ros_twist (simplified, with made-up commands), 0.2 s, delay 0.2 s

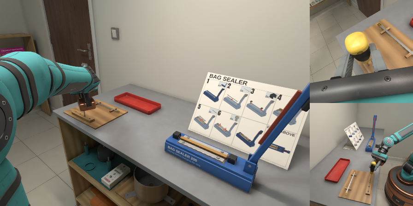R 638 354 168, 55 65 -53, 76 -64 1, 33. Base. Camera -42 -281 518, 85 32 -42, 36 -93 2

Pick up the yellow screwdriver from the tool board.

twist: {linear: {x: 0.000, y: 0.000, z: 0.000}, angular: {x: 0.00, y: 0.00, z: 0.00}}
gripper: {position: 0.058}
cmd_vel: {linear: {x: 0.000, y: 0.000}, angular: {z: 0.00}}
